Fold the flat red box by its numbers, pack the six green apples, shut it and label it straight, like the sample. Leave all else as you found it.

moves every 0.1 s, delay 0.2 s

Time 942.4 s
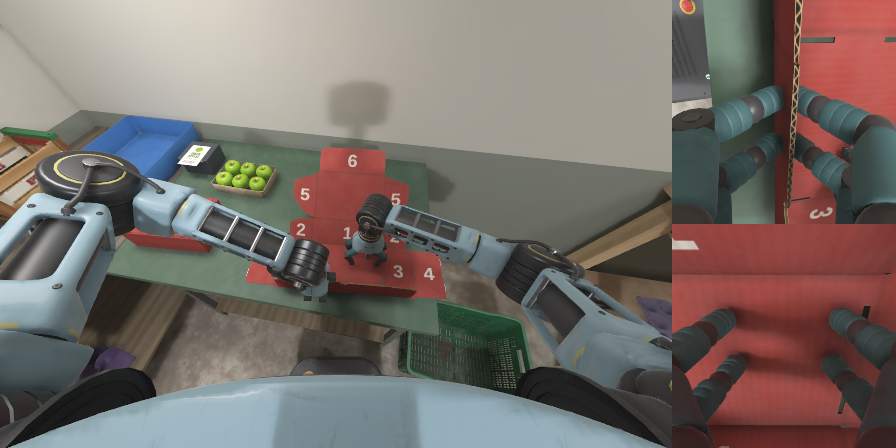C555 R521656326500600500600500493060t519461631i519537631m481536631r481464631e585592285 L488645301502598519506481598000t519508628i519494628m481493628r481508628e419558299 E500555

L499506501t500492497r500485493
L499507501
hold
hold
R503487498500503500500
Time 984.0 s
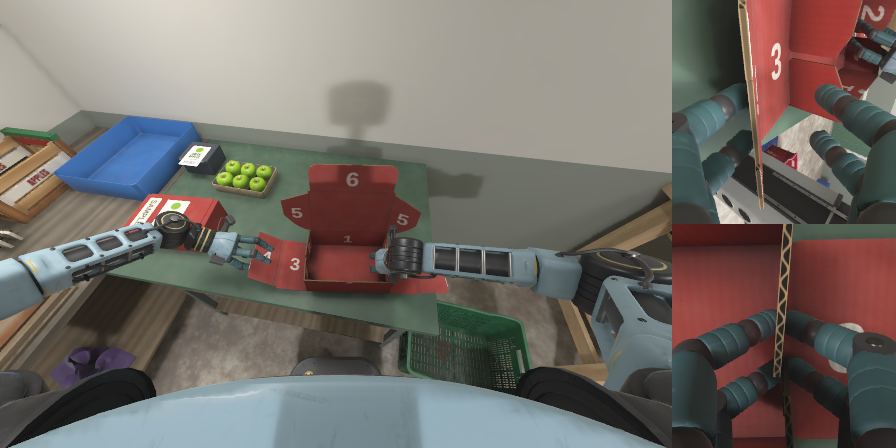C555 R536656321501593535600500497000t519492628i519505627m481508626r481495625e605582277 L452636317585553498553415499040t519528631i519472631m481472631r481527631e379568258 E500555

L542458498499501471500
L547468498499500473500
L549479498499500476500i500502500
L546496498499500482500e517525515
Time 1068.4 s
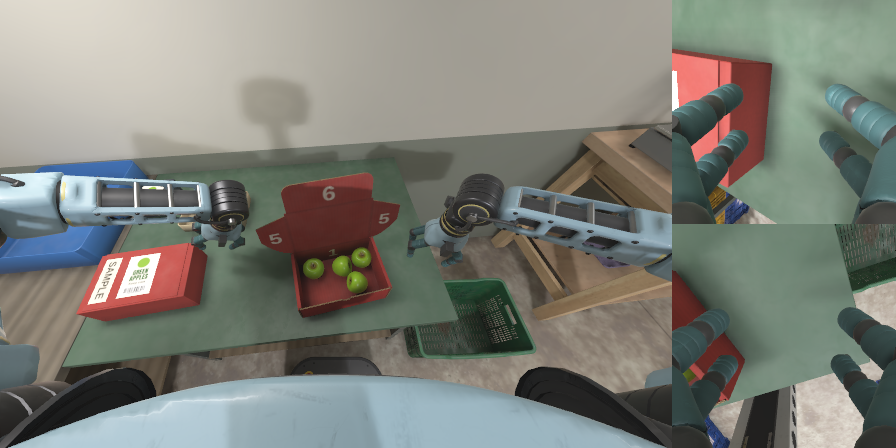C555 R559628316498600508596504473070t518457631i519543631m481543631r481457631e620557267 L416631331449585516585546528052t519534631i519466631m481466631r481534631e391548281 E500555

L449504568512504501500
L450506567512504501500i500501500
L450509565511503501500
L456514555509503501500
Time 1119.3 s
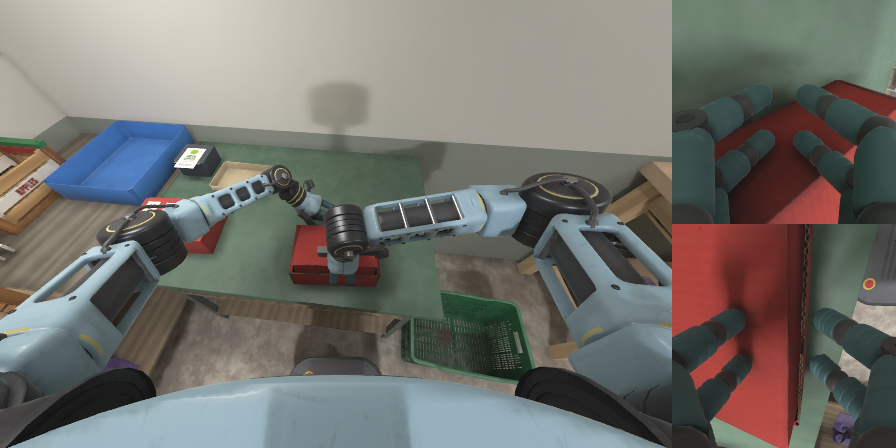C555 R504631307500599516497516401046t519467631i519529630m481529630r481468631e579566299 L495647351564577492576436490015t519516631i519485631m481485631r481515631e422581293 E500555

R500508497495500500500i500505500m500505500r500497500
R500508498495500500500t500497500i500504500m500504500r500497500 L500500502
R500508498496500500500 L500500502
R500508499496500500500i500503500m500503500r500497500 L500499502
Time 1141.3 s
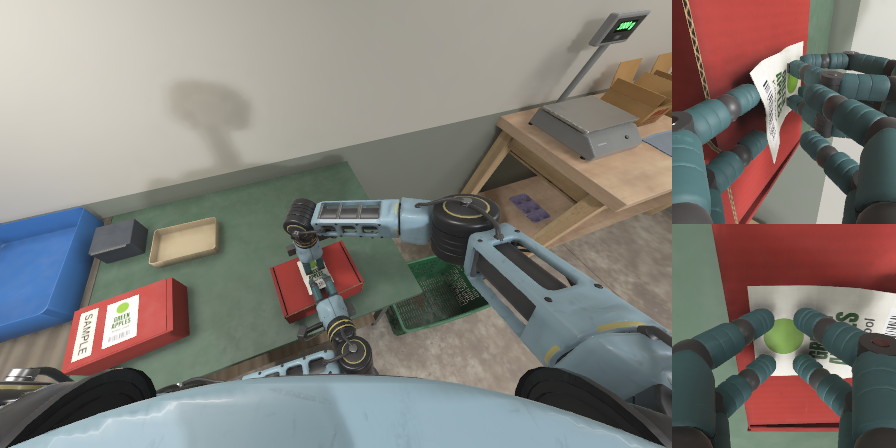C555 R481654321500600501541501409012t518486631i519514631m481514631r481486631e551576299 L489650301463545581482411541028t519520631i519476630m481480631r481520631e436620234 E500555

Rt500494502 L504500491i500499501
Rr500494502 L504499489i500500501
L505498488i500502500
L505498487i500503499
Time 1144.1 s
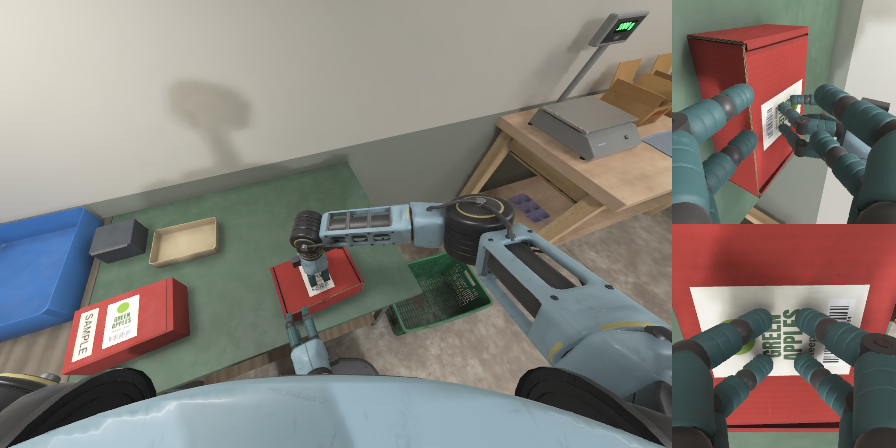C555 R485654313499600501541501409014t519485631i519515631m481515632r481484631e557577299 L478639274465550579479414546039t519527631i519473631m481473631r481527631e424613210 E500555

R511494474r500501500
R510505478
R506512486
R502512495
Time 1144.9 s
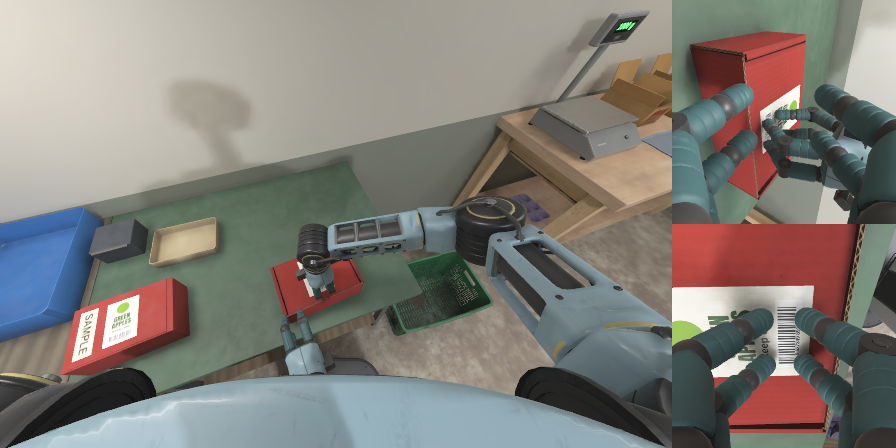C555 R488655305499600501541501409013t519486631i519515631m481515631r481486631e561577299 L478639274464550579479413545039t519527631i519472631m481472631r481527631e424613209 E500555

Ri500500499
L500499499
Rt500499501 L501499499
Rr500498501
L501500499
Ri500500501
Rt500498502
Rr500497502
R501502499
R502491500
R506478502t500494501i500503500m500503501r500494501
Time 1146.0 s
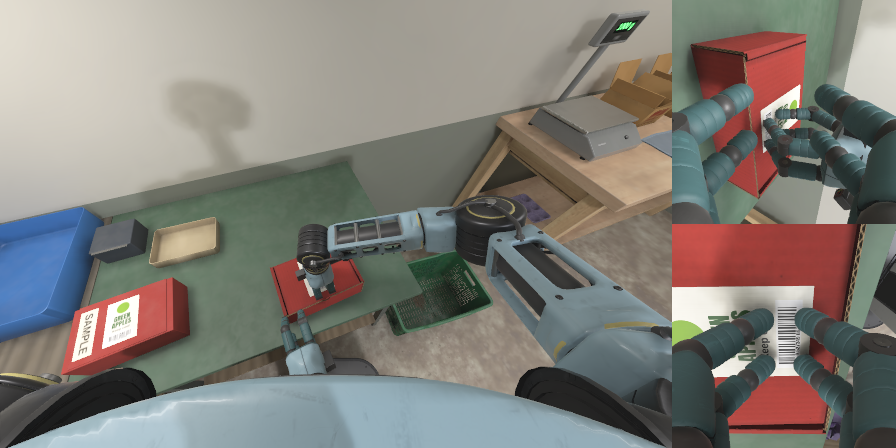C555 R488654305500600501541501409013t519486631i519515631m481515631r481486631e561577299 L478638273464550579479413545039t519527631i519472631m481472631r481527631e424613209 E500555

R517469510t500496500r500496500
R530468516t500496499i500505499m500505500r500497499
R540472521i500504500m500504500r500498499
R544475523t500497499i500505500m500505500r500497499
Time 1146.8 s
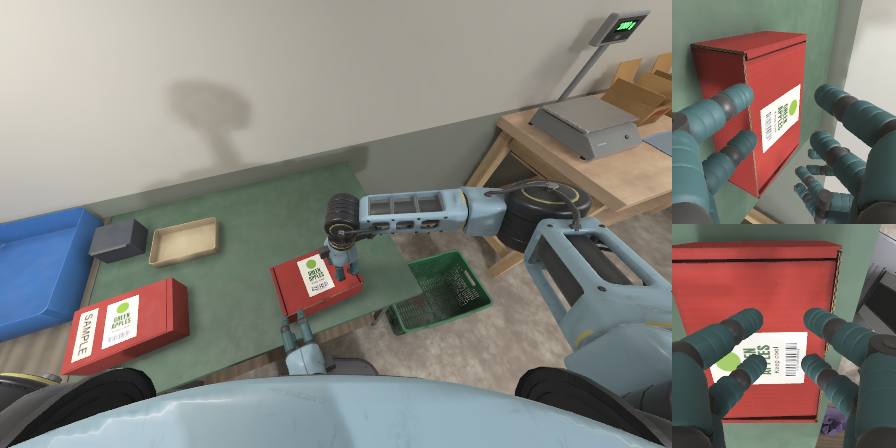C555 R506639315499600500541500409028t519478631i519522631m481522631r481478631e581566299 L478638273464550579479413546039t519527631i519472631m481472631r481527631e424613209 E500555

R537480520
R529485515m500502500
R517491509
R508496504
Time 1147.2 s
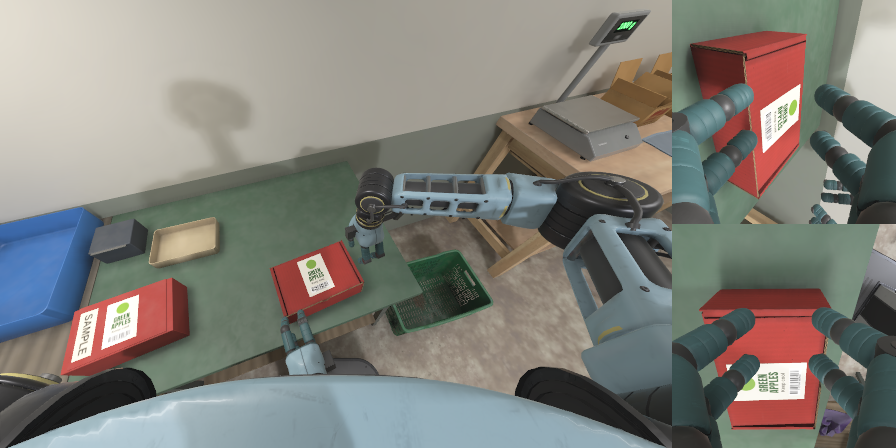C555 R520632323499600500541500409038t519473631i519527631m481527631r481473631e591561295 L478638273464550579479413546039t519527631i519472631m481472631r481527631e424613209 E500555

hold
hold
hold
hold
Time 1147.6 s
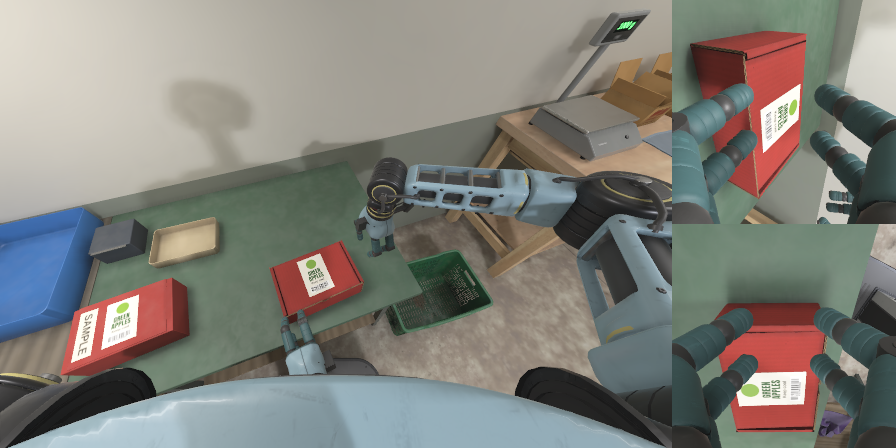C555 R523630324499600500541500409038t519472631i519527631m481527631r481473631e592561295 L478638273464550579479413546039t519527631i519472631m481472631r481527631e424613209 E500555

hold
R499500499
R498500499
hold
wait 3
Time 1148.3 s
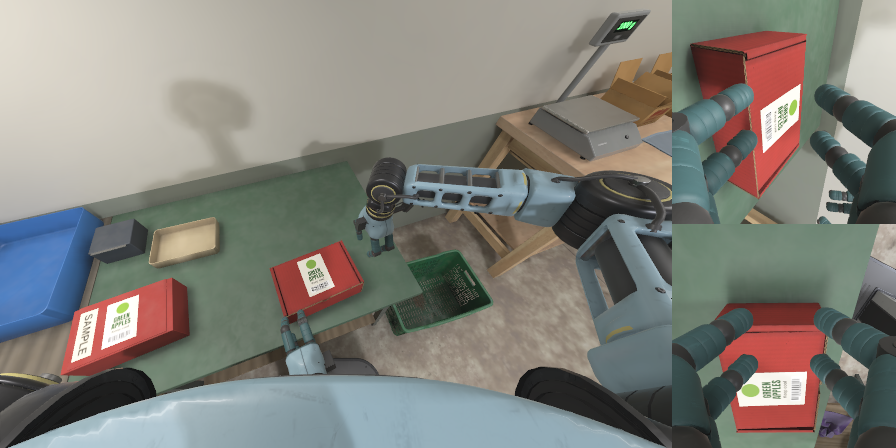C555 R523630324500600500541500409038t519472631i519527631m481527631r481473631e592561295 L478638273464550579479413546039t519527631i519472631m481472631r481527631e424613209 E500555

hold
hold
hold
hold
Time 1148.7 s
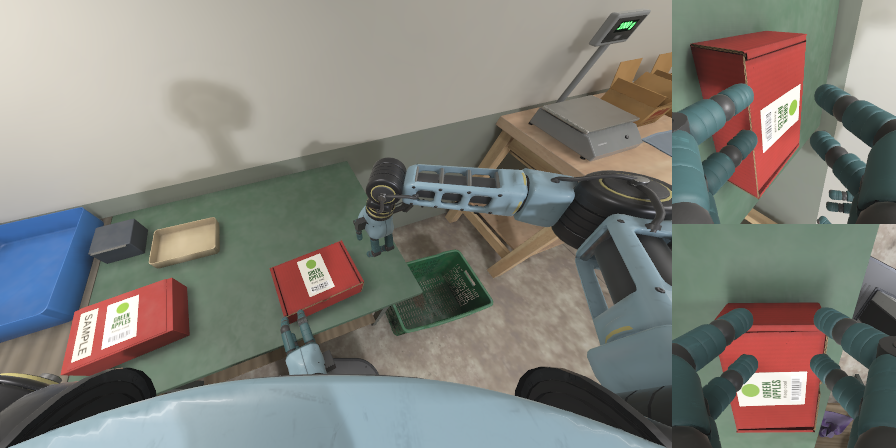C555 R523630324500600500541500409038t519472631i519527631m481527631r481473631e592561295 L478638273464550579479413546039t519527631i519472631m481472631r481527631e424613209 E500555

hold
hold
hold
hold
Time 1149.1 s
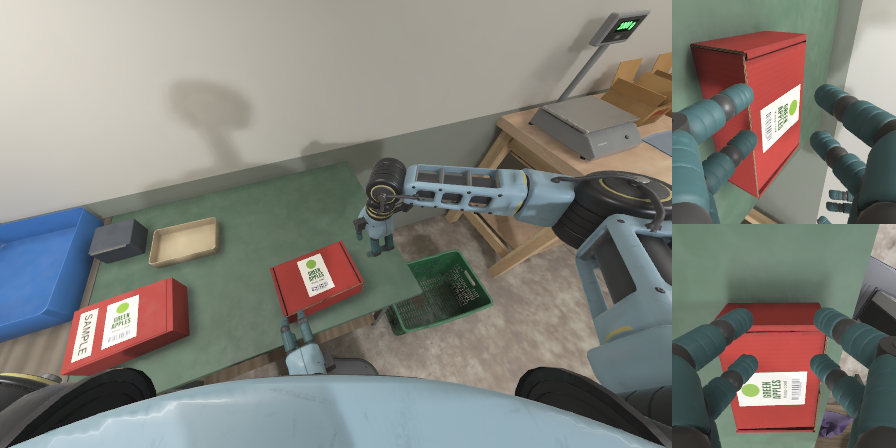C555 R523630324500600500541500409038t519472631i519527631m481527631r481473631e592561295 L478638273464550579479413546039t519527631i519472631m481472631r481527631e424613209 E500555

done
